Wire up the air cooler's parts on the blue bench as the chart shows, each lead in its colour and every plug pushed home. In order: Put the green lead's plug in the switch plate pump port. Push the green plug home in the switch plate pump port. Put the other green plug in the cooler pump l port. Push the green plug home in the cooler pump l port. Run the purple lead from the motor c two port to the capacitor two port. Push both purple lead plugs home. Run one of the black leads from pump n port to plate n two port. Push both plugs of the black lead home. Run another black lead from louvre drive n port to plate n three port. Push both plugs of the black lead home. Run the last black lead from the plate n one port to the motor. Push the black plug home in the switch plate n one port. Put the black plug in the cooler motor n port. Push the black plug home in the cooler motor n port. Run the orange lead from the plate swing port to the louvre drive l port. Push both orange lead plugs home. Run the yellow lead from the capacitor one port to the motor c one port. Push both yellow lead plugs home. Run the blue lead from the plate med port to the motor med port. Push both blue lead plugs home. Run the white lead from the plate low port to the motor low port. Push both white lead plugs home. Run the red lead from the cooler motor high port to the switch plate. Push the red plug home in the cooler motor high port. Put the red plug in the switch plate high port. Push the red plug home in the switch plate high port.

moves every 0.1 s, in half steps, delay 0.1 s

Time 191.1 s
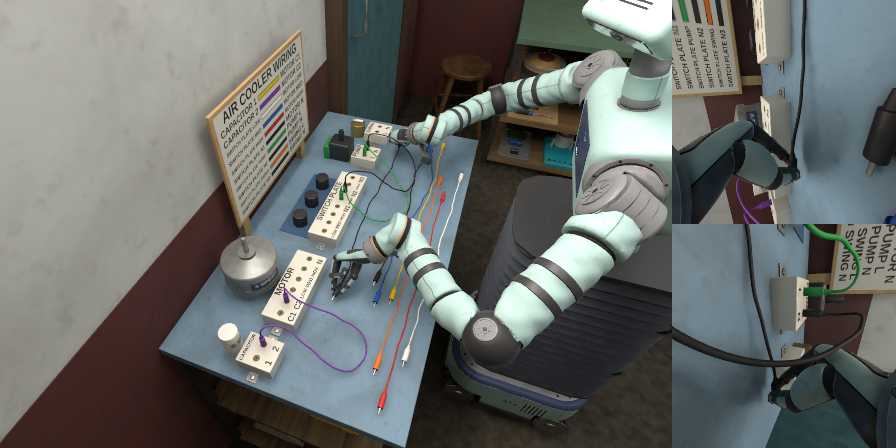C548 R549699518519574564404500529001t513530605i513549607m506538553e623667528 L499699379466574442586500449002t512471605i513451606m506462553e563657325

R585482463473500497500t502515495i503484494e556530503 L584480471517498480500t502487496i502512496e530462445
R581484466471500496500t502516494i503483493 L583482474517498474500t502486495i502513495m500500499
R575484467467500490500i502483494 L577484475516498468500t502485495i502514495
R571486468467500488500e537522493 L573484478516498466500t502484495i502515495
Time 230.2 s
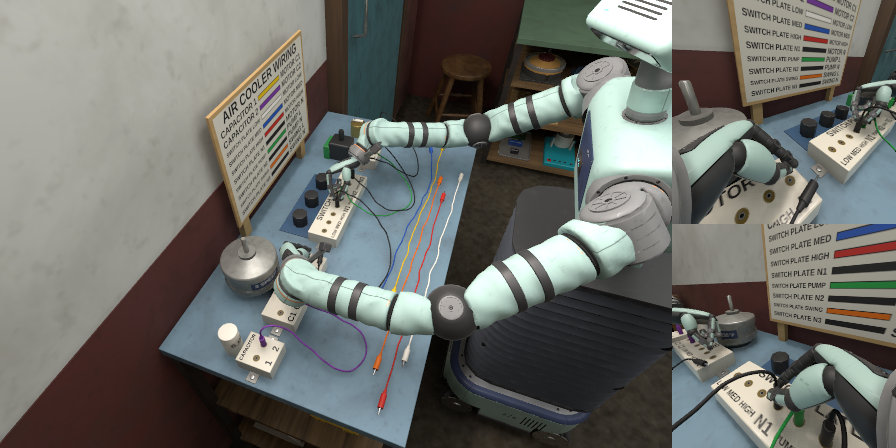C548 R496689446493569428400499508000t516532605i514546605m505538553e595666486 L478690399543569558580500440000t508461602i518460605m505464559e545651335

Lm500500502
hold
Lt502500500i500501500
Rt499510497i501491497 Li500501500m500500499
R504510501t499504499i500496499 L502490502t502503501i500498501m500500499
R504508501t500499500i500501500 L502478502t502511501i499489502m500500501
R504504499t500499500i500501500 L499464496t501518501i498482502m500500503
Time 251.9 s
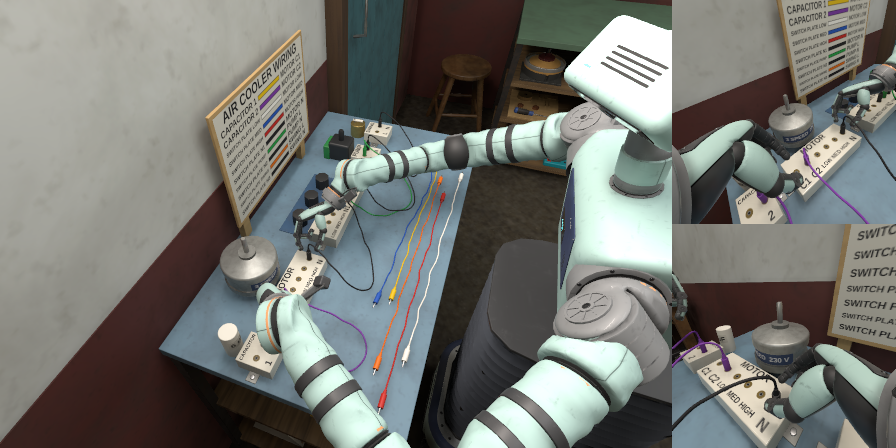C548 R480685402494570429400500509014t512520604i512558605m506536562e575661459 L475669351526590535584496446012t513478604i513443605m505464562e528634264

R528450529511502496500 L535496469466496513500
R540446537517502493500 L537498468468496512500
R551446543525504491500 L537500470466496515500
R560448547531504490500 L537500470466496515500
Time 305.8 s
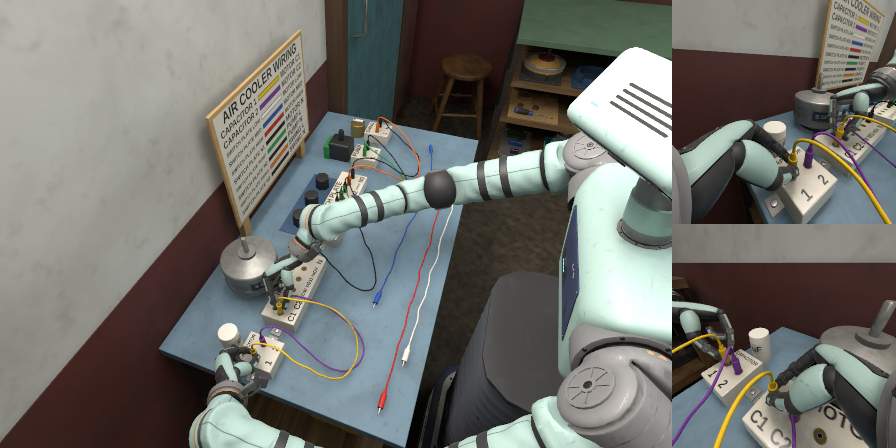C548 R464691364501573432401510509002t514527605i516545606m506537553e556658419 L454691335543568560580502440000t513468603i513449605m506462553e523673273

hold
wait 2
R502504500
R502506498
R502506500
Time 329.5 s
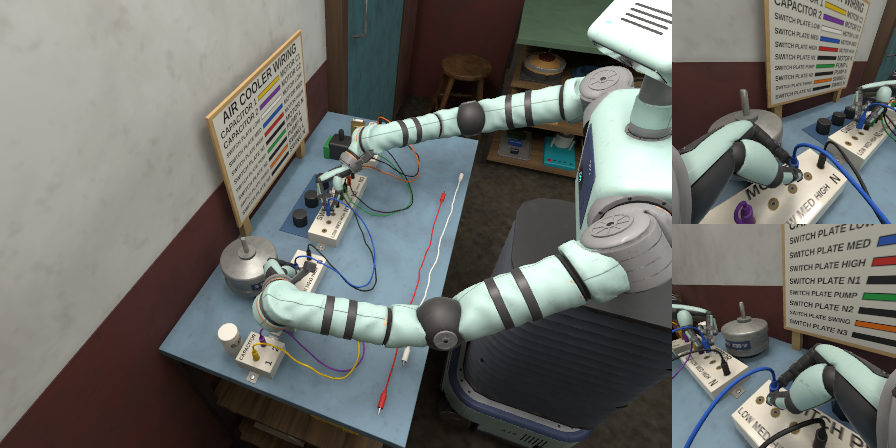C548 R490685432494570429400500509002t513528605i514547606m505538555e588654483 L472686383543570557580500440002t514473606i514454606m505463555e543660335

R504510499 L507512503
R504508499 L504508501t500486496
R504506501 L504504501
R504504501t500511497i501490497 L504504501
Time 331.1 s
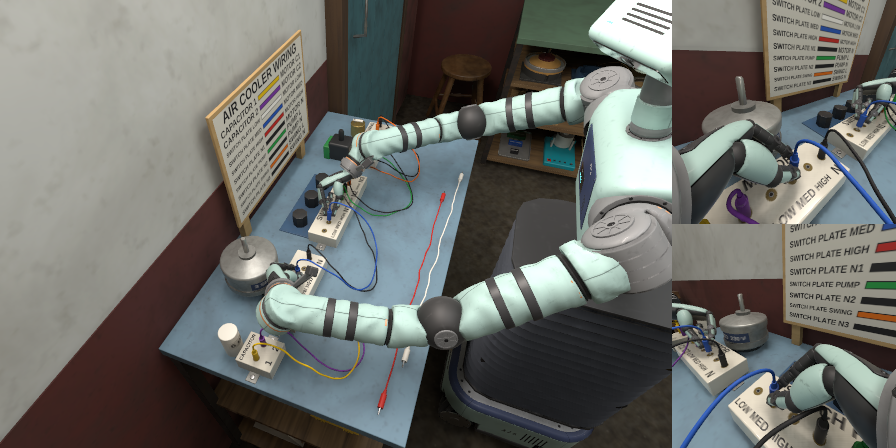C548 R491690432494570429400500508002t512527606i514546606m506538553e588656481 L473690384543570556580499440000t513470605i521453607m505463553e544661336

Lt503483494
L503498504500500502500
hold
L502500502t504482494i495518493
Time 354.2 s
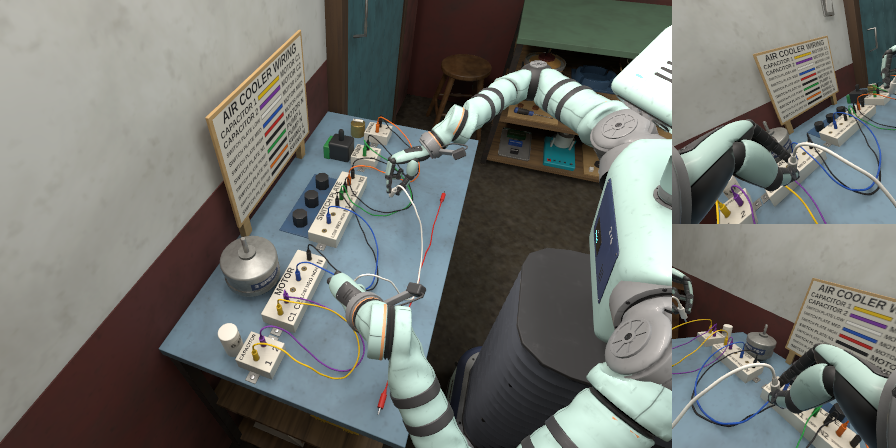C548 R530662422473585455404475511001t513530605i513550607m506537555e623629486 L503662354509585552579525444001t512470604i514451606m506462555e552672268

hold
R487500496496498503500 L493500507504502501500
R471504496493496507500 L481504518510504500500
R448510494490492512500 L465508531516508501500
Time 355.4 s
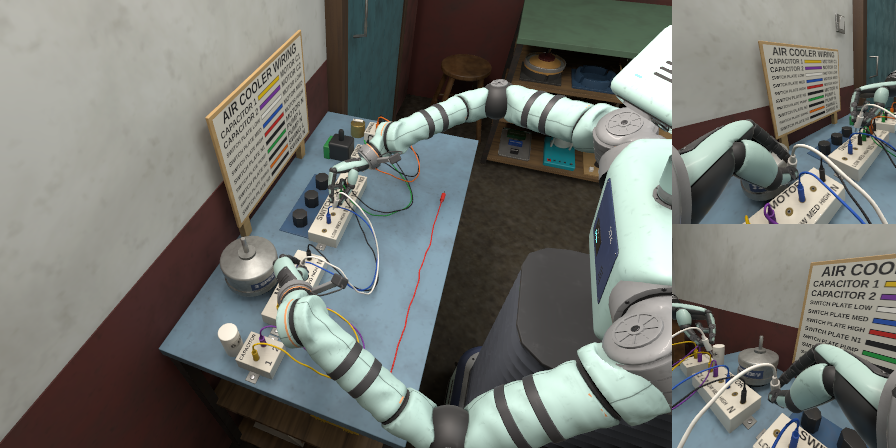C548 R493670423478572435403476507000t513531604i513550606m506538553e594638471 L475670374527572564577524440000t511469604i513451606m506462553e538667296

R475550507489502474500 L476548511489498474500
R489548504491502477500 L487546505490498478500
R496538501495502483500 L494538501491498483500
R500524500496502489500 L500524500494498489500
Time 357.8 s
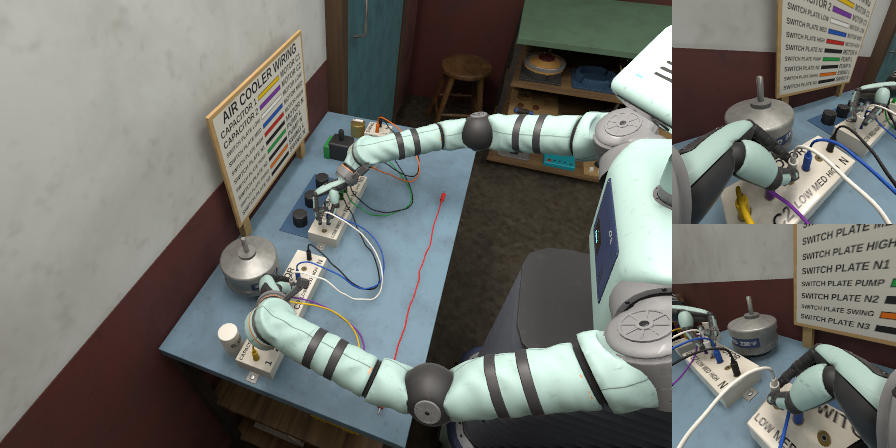C548 R488689424495568427400502508001t513529605i513549606m506537554e586648459 L470689376546569556580496440001t511470604i514451607m506462555e535662306

Rt501511497i502489497 L502502500
Rt501512496i502488496m499501499 Lt502493498i501510497
Rt501514496i502487495 Lt502492498i501511496
Rt501515495i502486494 Lt502490497i501513495m500500499
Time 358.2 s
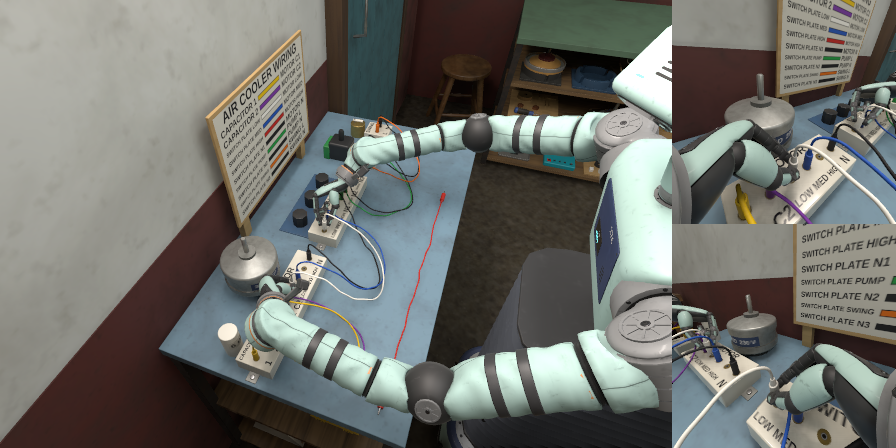C548 R488690424495568427400502509001t513529605i514548606m505538553e586648458 L470690376546569557580496440001t512471605i514451606m506462555e534662306

Ri502485494 Lt502488496i502514495
R502498500 Lt502486496i503515495m500500498
R502500500 L502500500t502485495i503516494
R502500500
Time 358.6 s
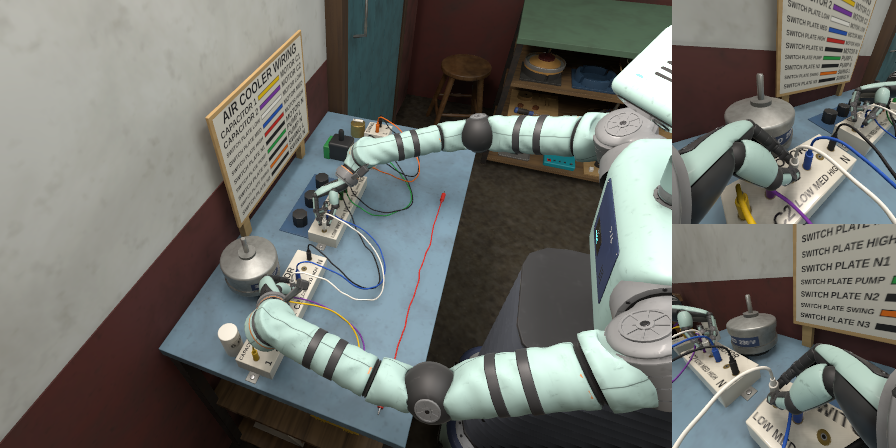C548 R488690424495568427400502509002t513529605i513547606m505538553e586648458 L470690376546569556580496440001t512471605i515453606m506462553e534662306

R502502500 L502500502
L502502502
R502504500 L502502500
L502502500
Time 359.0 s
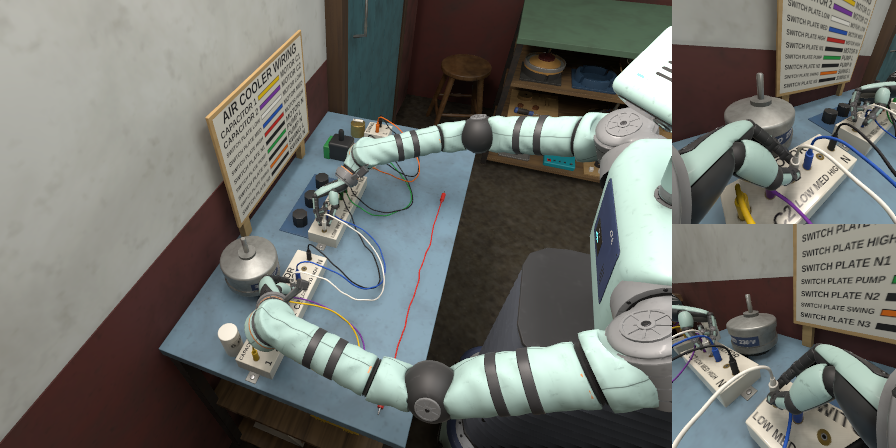C548 R488690424495568427400501508002t513529605i513547606m505538553e586648458 L470690376546569557580496440001t513471605i515453606m506462553e534662306

hold
hold
L500502500
R500502502
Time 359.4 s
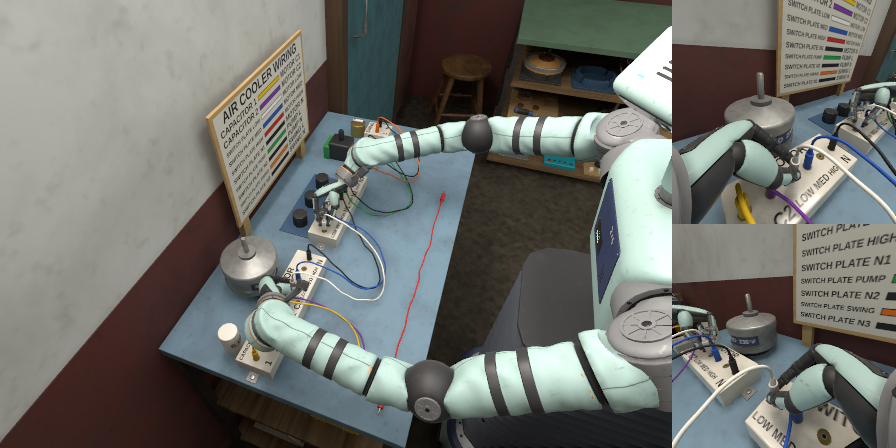C548 R488691424495568427400501508002t514529605i513547606m505538553e586648457 L470690376546569557580496440001t513471605i515453606m506462553e534661306

R500504502 L500502500
L500504498
R502504500 L502504500
L502504502
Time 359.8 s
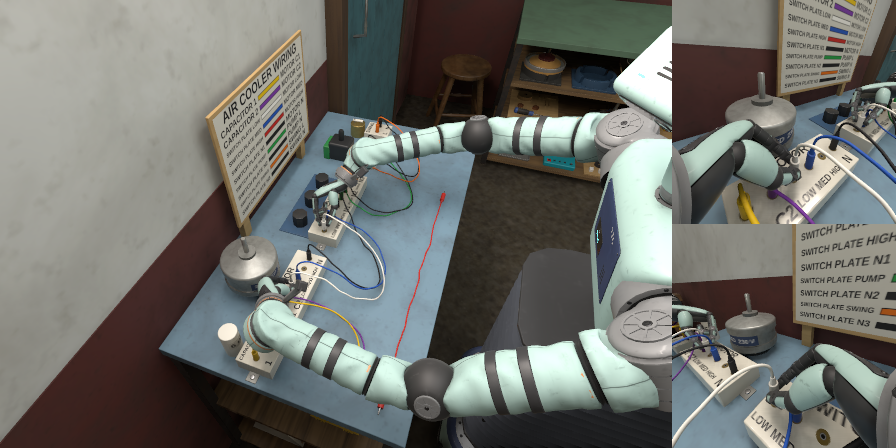C548 R488691424495568427400501508002t515528605i513547606m505538553e585649457 L469691376546568557580496440001t513471605i515453606m506462553e534661307

R502504500 L502502502
R502502500 L502502500
hold
R502502500
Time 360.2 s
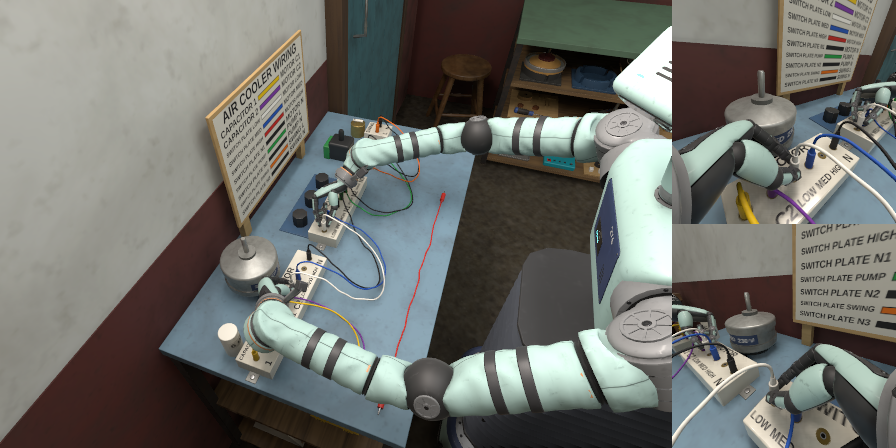C548 R487691424495568427400501508002t515528605i513547606m505538553e585649457 L469691376546568557580496440001t513471605i515453606m506462553e534661307

hold
hold
R502500500i502486495 L502500500t500488496i500512495
R502498500t499511496i502491496m500500501 L502498500t500496499i500504499
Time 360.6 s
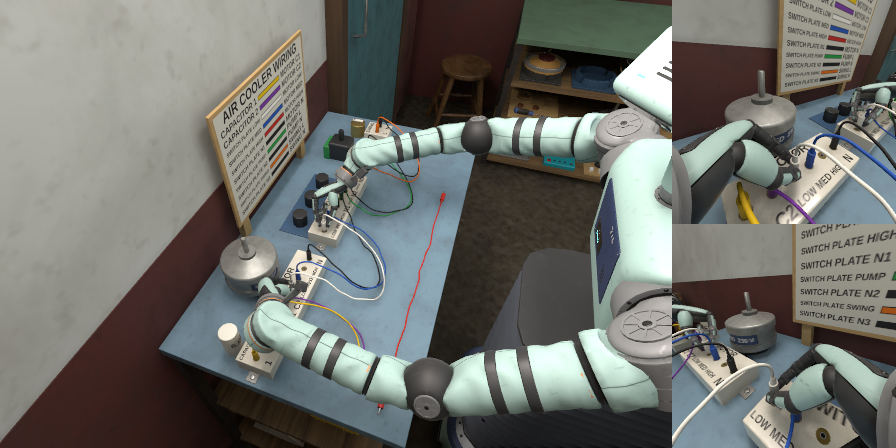C548 R487691424495568427400501509002t515528605i513547606m505538553e585649457 L469691376546568557580496440001t513471605i515453606m506462553e534661307

R502496500t498503499i500500499m500499505 L502496502t500501500i500499500
R504494499t498497500i499506500m500499506 L504494499t500501500i501499500
R504486497t498496500i499507500 L506488499500500502500t500502500i501498500
R505480495500500502500i499506500 L508482500503500504500t500502500i500498500
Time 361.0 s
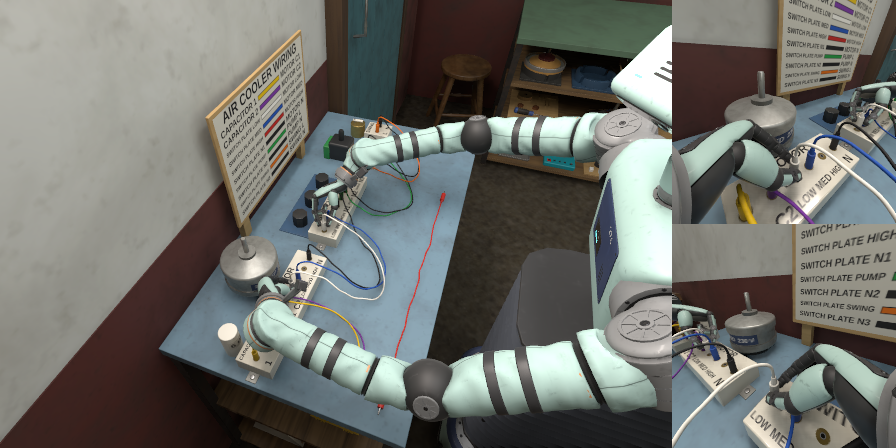C548 R487691424495568427400502508004t514527605i513550605m505537558e586649457 L469691376546569556580496440004t513473605i515451606m506462553e534661307

R507476495503500504500t498497499i500503500m500500502 L508478500503500506500t500505499i500493499m500500501
R507478495m500500502 L510478500503500506500i499495499m500501505
R506484497t500500499 L508486500t500501499i498496499m500502506
Rt501501500m500500502 Lt500499500i498499500m500501506
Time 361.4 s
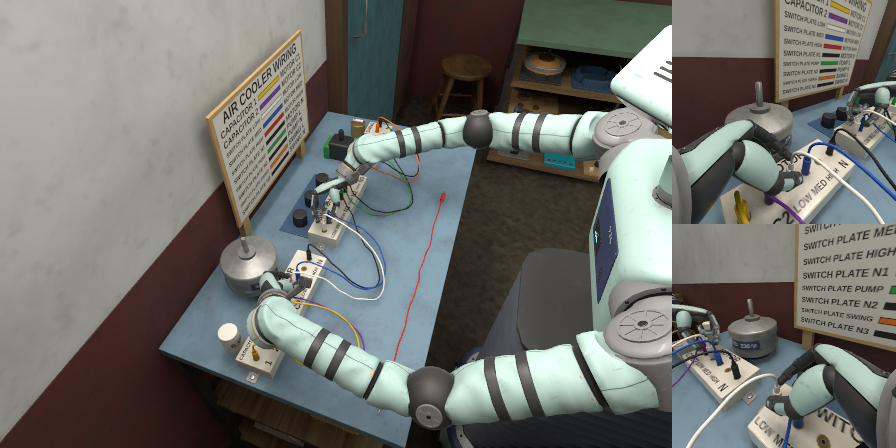C548 R488687423494569428400500509009t512524604i513554605m505537560e587647460 L470687376543569558580500440011t513477604i515446606m506463555e535663304

L502496500500500500500m499500505
Li499501500m499500502
Rt500501500i500497500 Lt500498500i500503500m500500503
R502494498t500504500i500495500 Lt499495500i500506500
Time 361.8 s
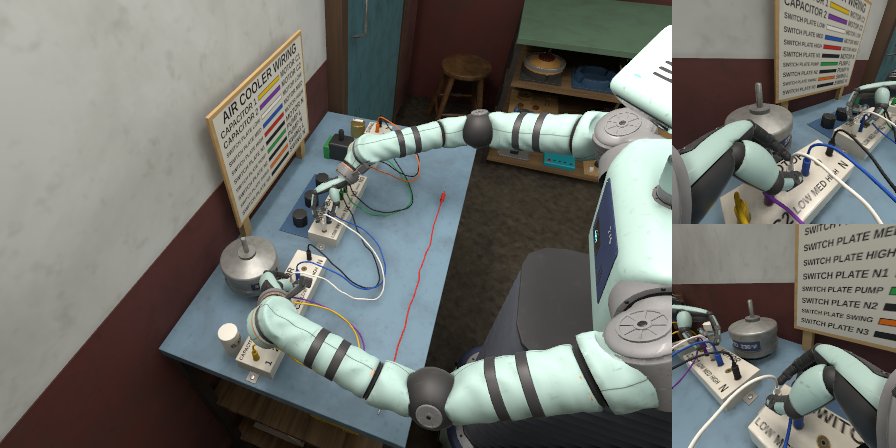C548 R488687423494569428400500508008t513525604i513555605m505537562e587646460 L470687376543569558580500440009t513476605i513445606m505464561e535663304

Ri500495500 L502498500t500495500
Ri501494500 Lt500495500i501506500
R502496500t500503500i501494500 Lt500495500i501507500
Rt500503500i501494500 Lt500496500i501506500
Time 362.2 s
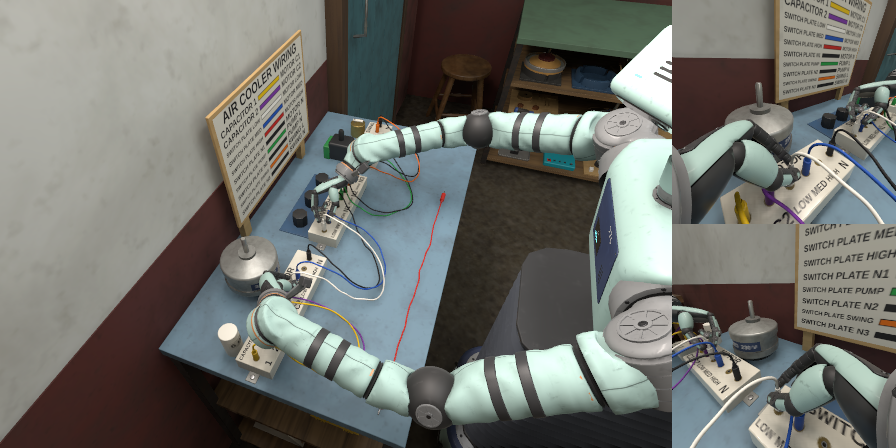C548 R488687423494569428400500508002t513528604i513549606m505537562e586646460 L470687376543569558580500440000t513471605i513451606m506464563e535663304

Rt500503500i501494499 Lt500498500
Rt499500500i500497499 Lt500496498i501506497m500500499
R502498500t500504499i501494498 Lt501491497i502509496m500500498
R502504500t501506498i501494498m500500497 L502504500t501489496i502510496m500500497
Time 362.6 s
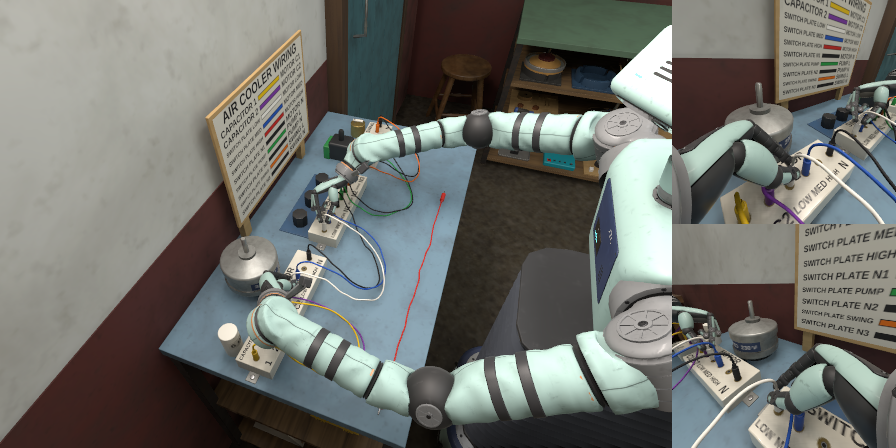C548 R488687423494569428400500508000t513529605i514545606m505537562e586646460 L470687376543569558580500440000t513470605i514455606m506464562e535663304

R504512499t501508498i501494498 L502512500i502511496
R504518499t500507498i501492497 L502516500t500489496m500500497
R502522500t499508498i501491497m500500497 L500522500i501512495m500500497
R500522500t499509497i501490496 L500522500
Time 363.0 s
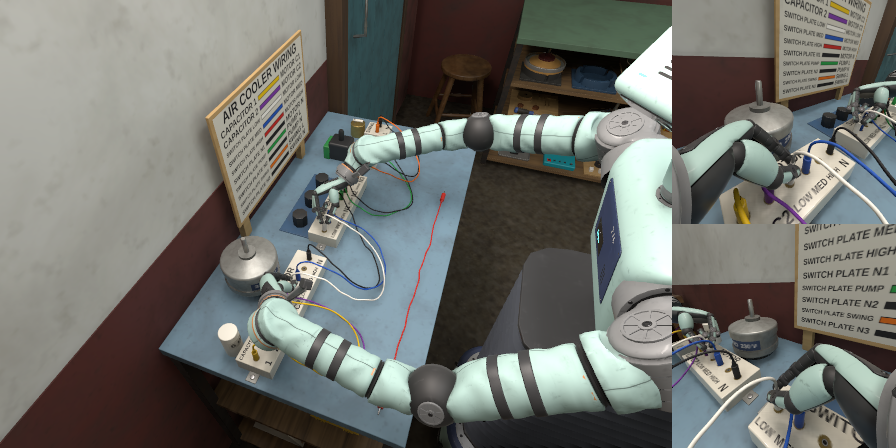C548 R488688423493569428400499509000t515530604i514544605m505537559e586648458 L470689376543569558580501440000t515469604i516455606m506464558e535663306

R500522500t499510497i501490496m500500497 L500522500m500500497
Rt499511496i502489495
Rm500500498
Ri502490496m500500498 Lm500500498
hold
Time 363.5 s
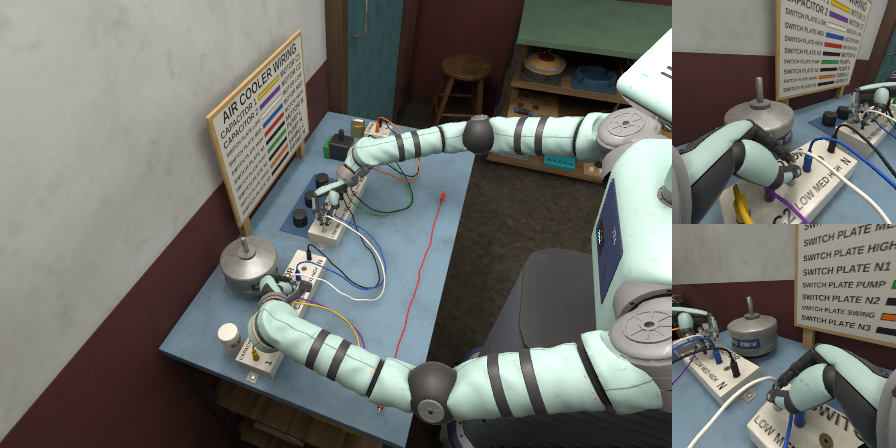C548 R488689423493569428400500509000t515530604i515543605m505537556e585649457 L470690376543569558580501440000t515469604i516455605m506464556e535663306

Rt498510497m500500498 Li500511496
R502508500t498506498i500494498m500500501 L502510500t498494498i499507497m500500501
R502506502t497498500i498505500m500500505 L502508500t498502499i499497499m500500505
R500502502502500500500t497492500i497512500m500501506 L502502500t498508501i498490500m500501506
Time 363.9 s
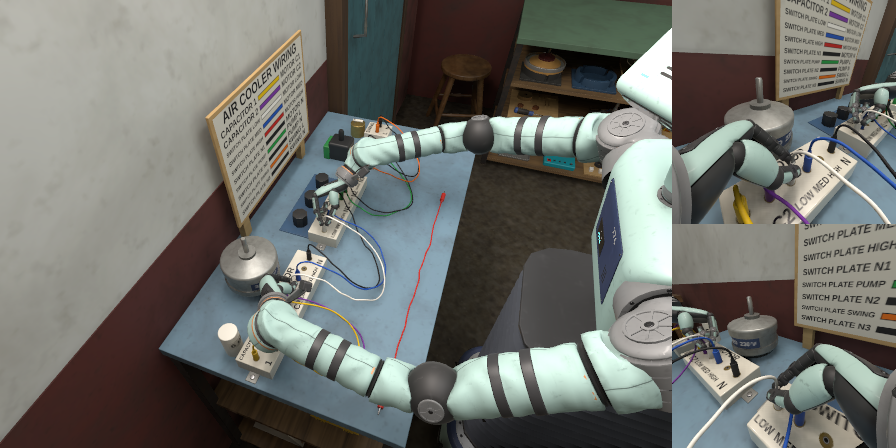C548 R488689423493569428400500509000t516530604i516543605m505537554e585649457 L470690376543569558580501440000t515469604i515455606m506464554e535663306

R502498500t497492501i498513500m500500505 L502496500t498509500i498488500m500500505
R504488501t497492501i498514500m500499504 L502488498t498509501i498488501m499499504
R507474505t498495500i499506500m500500502e500480510 L503474493t499505500i499494500m500500502
R514462509502500500500t499499500i499501500m500500501 L503462485t500501500i500499500m500500502
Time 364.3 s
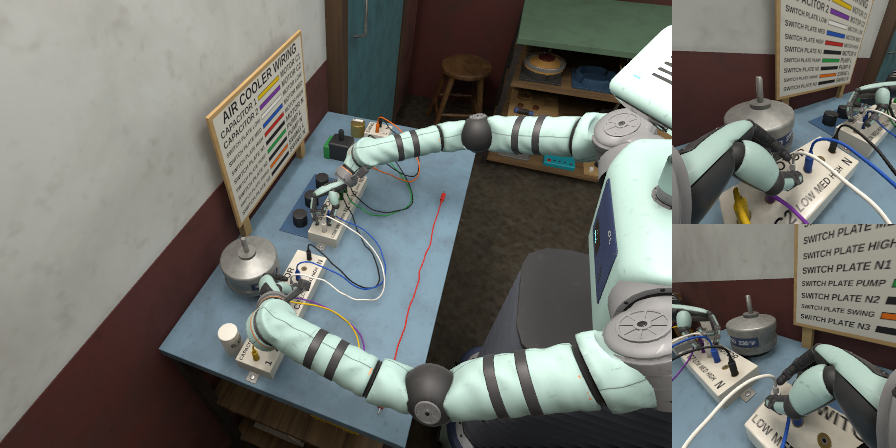C548 R487689424494569428400500509012t513522605i513557605m505537561e586646460 L469689376544569557580500440013t513478604i513443605m505464561e535663305

R519454515504500499500m500500501 L504454479496500503500t500499500m500500501
R528448519509500496500t500501500 L511448471491498504500
R541448523517502493500i500499500 L520448466483498505500
R555446522524502489500 L531448461475498509500
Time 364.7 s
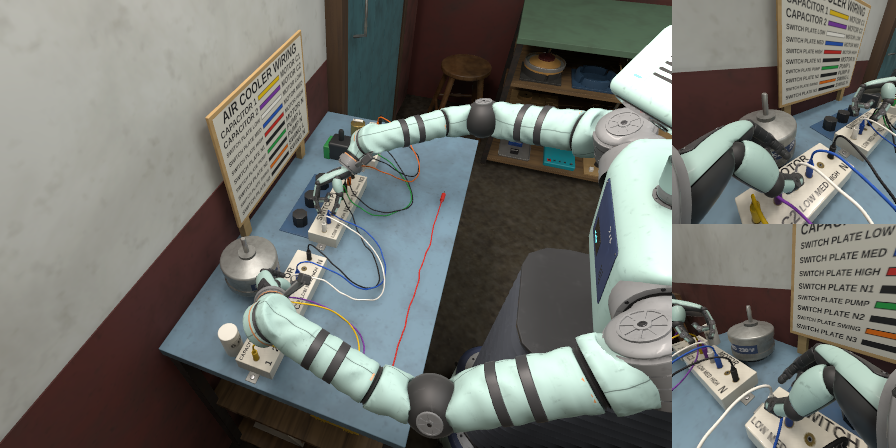C548 R492679428495574433400501509013t512522605i512557605m505537562e591636469 L471679371541573554581499441013t513478605i513443605m505464562e534661297

R567448522528504486500 L541450459470498512500
R576458524532504486500 L548460454468498512500
R580472525533502483500 L550472452467498510500
R585488526533502483500 L553488447467498510500
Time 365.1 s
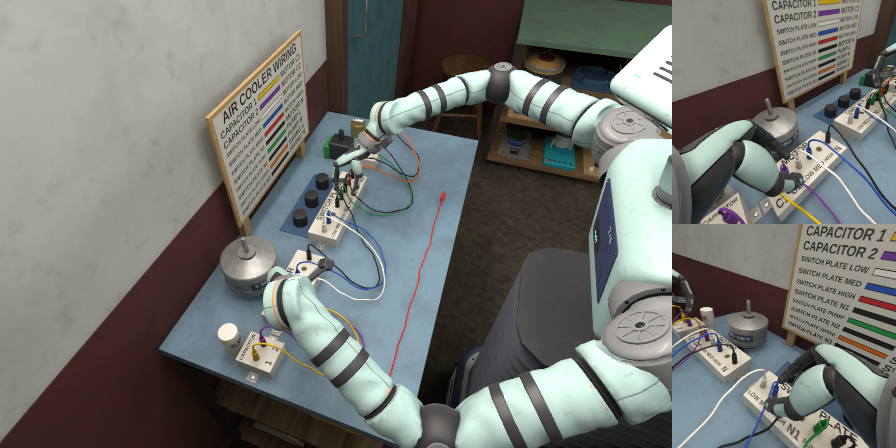C548 R505671433499585448401506513012t512522605i513557605m505537562e599622476 L478671363534586539582494443012t513478605i513443605m505464562e534658287

R589500530533504483500 L554500445467498510500
R592504531533504483500 L556506442465498511500e510484449
R594506531533502483500 L556506442465498511500e511482453
R593508529531502484500 L556506442465496511500e511476453
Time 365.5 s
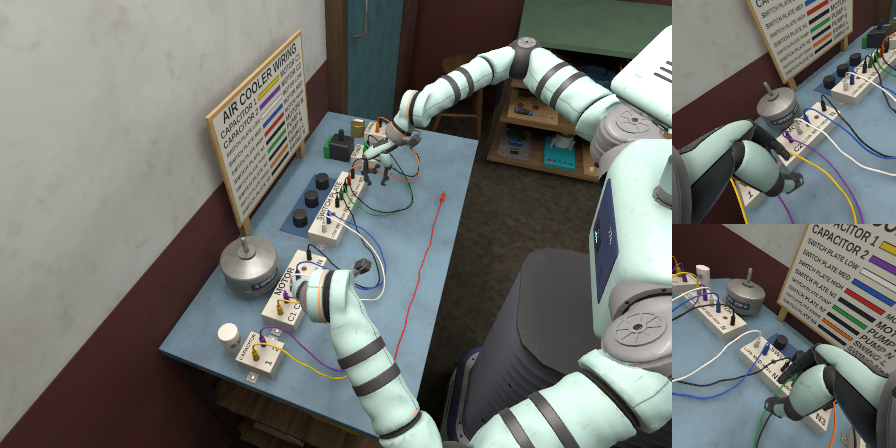C548 R524670440507595471403513519012t512522605i513557605m505537562e610611481 L490671350525595517584488448012t513478605i513443605m505464562e537655274

R591508529534504485500 L558508442465496511500
R592510531534504485500 L558508442465498511500
R592510531533504483500 L556510442467498510500
R587514528531502484500 L552514445469498510500
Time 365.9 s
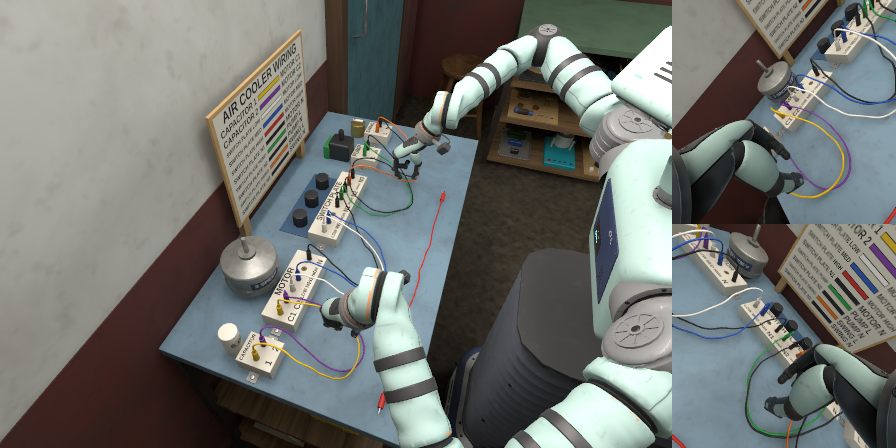C548 R544673448516599494405517526012t512522605i513557605m505537562e620606484 L502673337515599493587483454012t513478605i513443605m505464562e540648262

R580520525530502484500 L547520450469496508500
R568530524526504487500 L541530457473496507500e508494488
R557540520522504490500 L534540465477498507500e511510492
R550544517520502490500 L531544470481498506500e511516494
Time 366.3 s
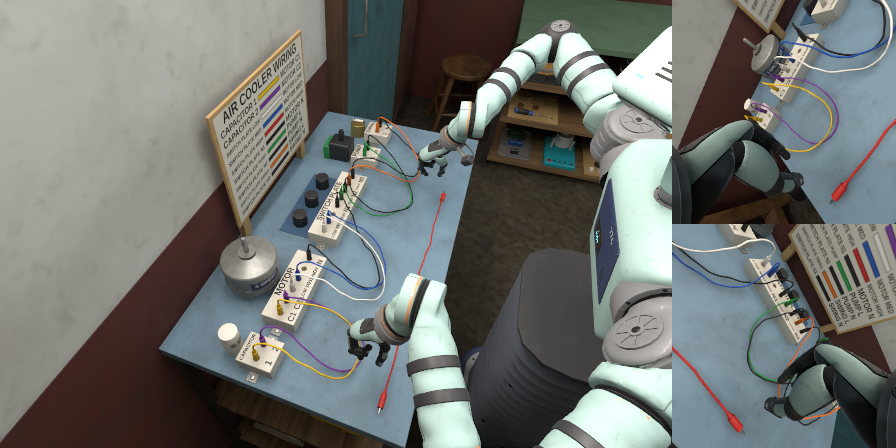C548 R562678455525596515407519532012t512522605i513557605m505537562e627605486 L512678326508596472590481461012t513478605i513443605m505464562e543643256

R541542514517500491500 L527542472483498505500
R530532508513502493500 L521532480486500503500
R521520504509502496500 L514518487492500502500
R513508502 L507508495496500501500
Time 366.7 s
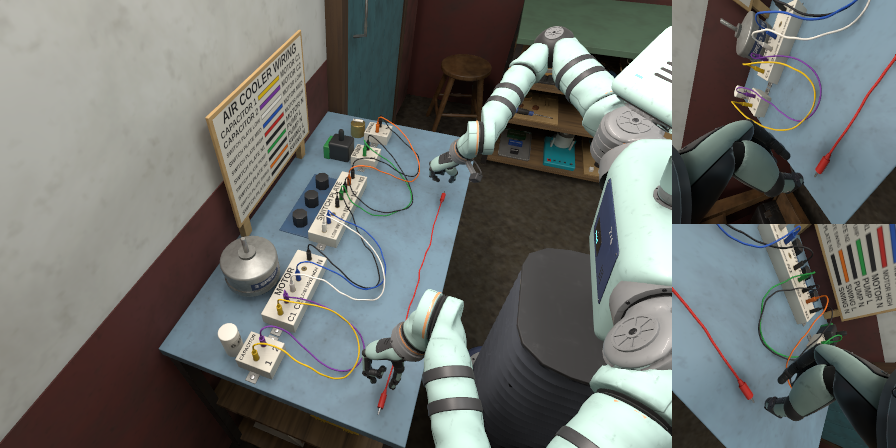C548 R571687458531591526409521536012t512522605i513557605m505537562e626609486 L518687320505592460591479464012t513478605i513443605m505464562e545646254

hold
R502498500 L502498500
hold
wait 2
R500498500
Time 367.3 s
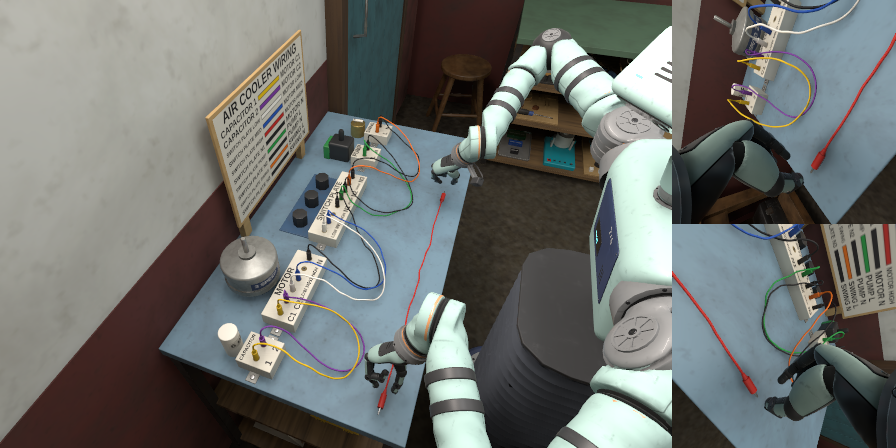C548 R572688459532591528409521537012t512522605i513557605m505537562e626609486 L518688319505591458591479464012t513478605i513443605m505464562e546647254

L500498500
hold
R502498500
hold
R502498500
hold
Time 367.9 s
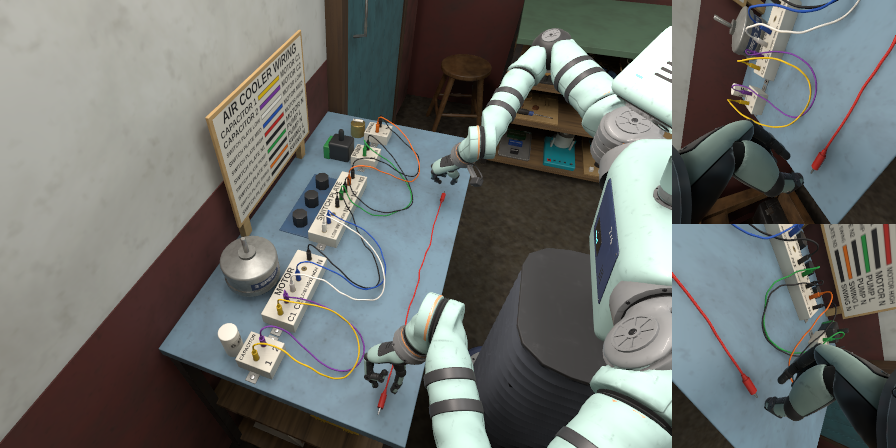C548 R572688459532591528409521537012t512522605i513557605m505537562e626609486 L518688319505591458591479464012t513478605i513443605m505464562e546647254

Re509530504
Re518550509
Re520554508
Re520558506
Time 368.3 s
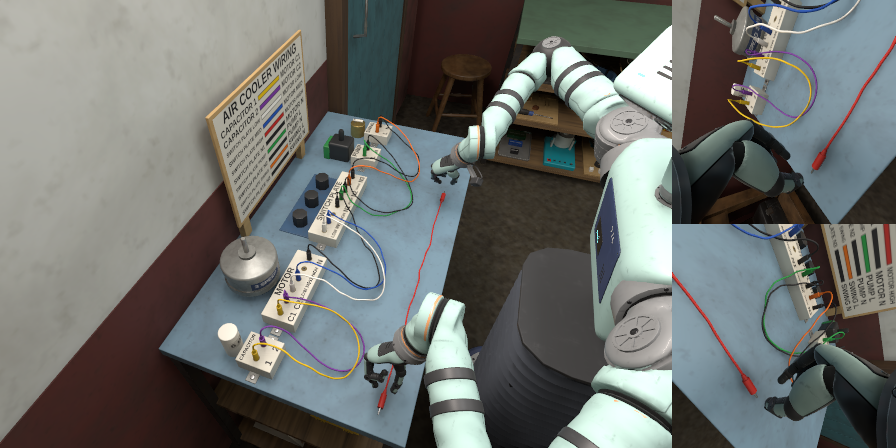C548 R572689459532591528409521537012t512522605i513557605m505537562e628615487 L518689319505591458591479464012t513478605i513443605m505464562e546647254

Re519560502
Re518564500
Re518570497
Re517578493
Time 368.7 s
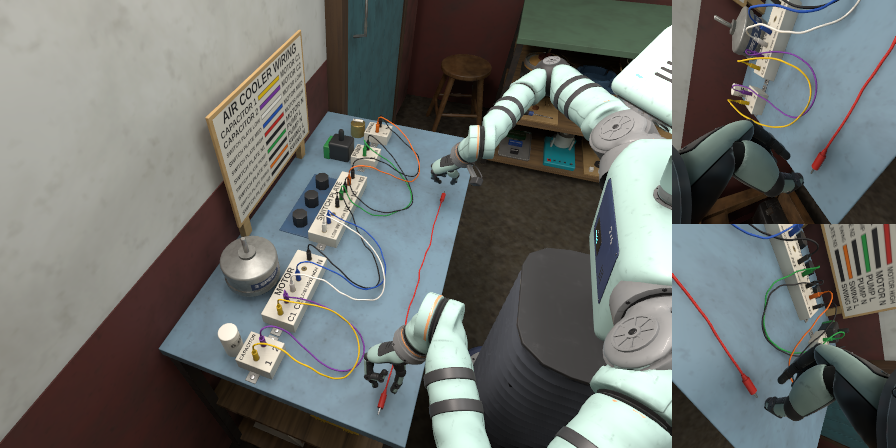C548 R572689459532591528409521537012t512522605i513557605m505537562e633627488 L518688319505591458591479464012t513478605i513443605m505464562e546647254

Re516584487
Re514592479
Re512598469
Re507596464
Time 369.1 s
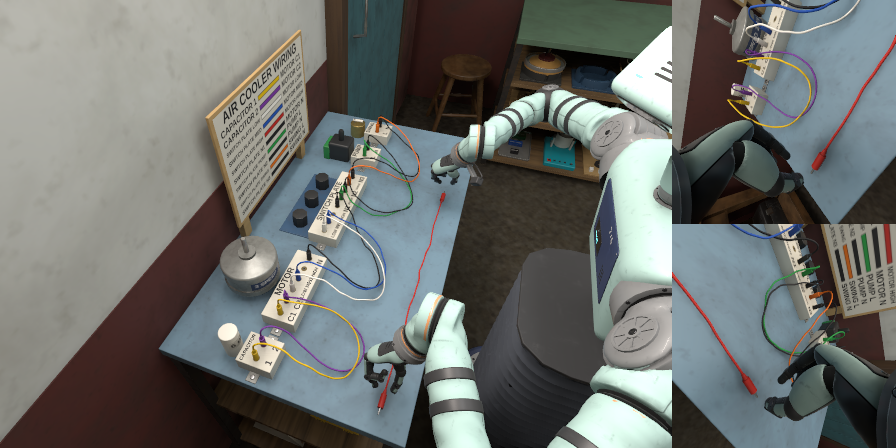C548 R572688459532591527409521537012t512522605i513557605m505537562e637645486 L518688319505591458591479464012t513478605i513443605m505464562e546647254

Re501564473
hold
hold
hold
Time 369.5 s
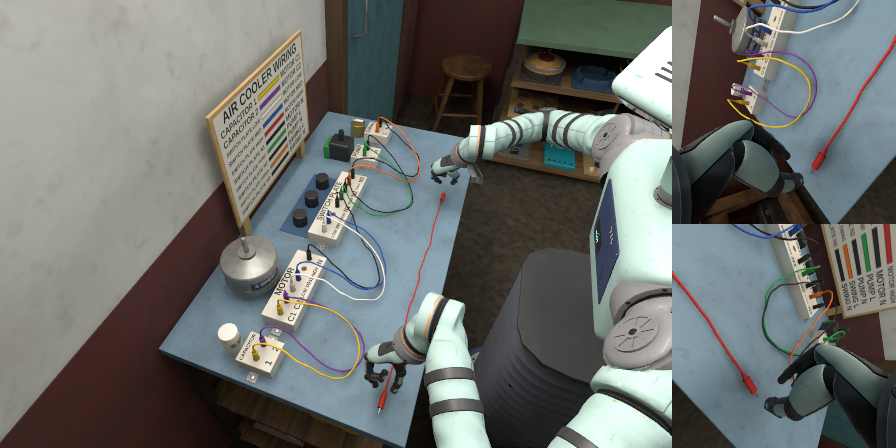C548 R572689459532591528409521537012t512522605i513557605m505537562e639658481 L518688319505591458591479464012t513478605i513443605m505464562e546647254

hold
R502502498506498501500 L502502500495500505500
R502508498515498501500 L504508499490500512500
R503516495523498502500 L506516501485500517500
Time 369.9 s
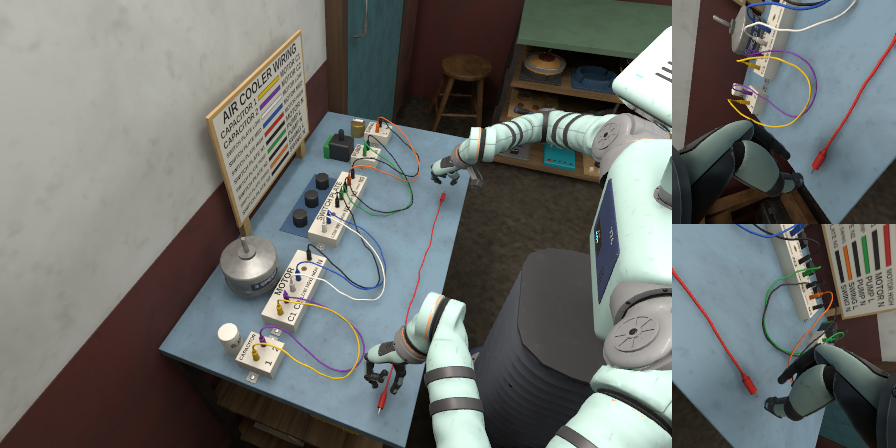C548 R572690459531589533409518537012t512522605i513557605m505537562e638659480 L518690319501589455592482465012t513478605i513443605m505464562e545648256

R503522493531498502500 L507522503480502522500
R503528493535498503500 L505528503477502527500
R503532493535496503500 L505532503477502527500
R501536496531496502500 L507536503478502525500
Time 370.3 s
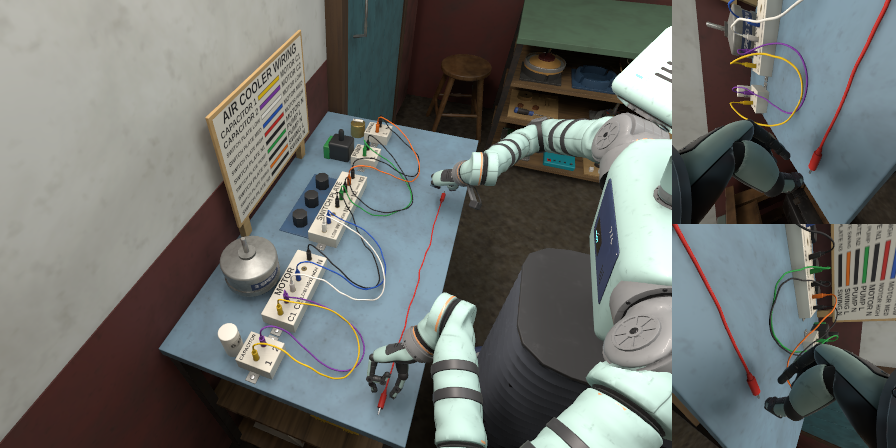C548 R572695459529581552408508539012t512522605i513557605m505537562e636664477 L518695319487581443594491466012t513478605i513443605m505464562e544654261

R501536496527498503500 L507538503482502522500
R503530495519498502500 L504532501489502514500
R504522497 L504524499495502505500
R502514500502500500500 L502514500
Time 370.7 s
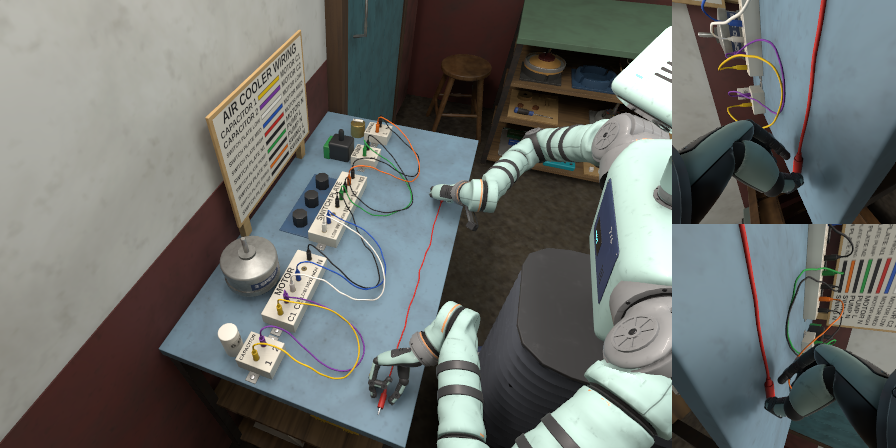C548 R572702458526571565407500538012t512522605i513557605m505537562e635670473 L518703319476571434594500466012t513478605i513443605m505464562e546663266

R502508500 L502506500
L502502500
Rt501500500 L502502500500500500500
hold
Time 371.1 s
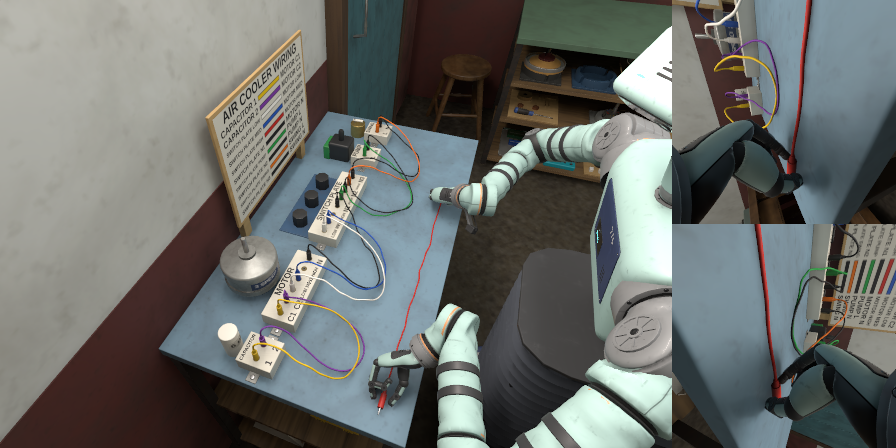C548 R572704458527570566407500538012t512522605i512557605m505537562e635670473 L519704319475571434594500465012t512478604i512443605m505464562e546663266

R500500500
Rt502503500i501496500 Lt501497500i500503500
Rt501505500i501494500 Lt501495500i501505500
R502502500
Rt501506500i501493500 Lt501495500i501506500
